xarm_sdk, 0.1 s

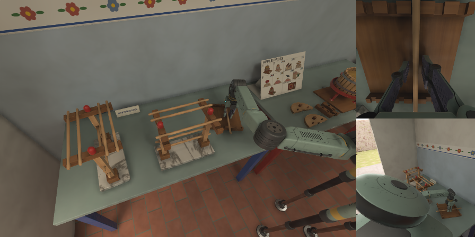R 786 25 774, 0 0 -100, -70 -71 0, 27. Base. Camera 461 756 1590, 49 -42 -76, -65 -76 0
arm.set_servo_cartesian([786.1, 24.9, 774.1, -179.9, 0.1, -44.6])
arm.set_gripper_position(190)
base.move(0.0, 0.0, 0.0)

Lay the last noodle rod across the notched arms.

arm.set_servo_cartesian([786.1, 24.9, 774.0, -179.9, 0.1, -44.6])
arm.set_gripper_position(0)
base.move(0.0, 0.1, 0.0)
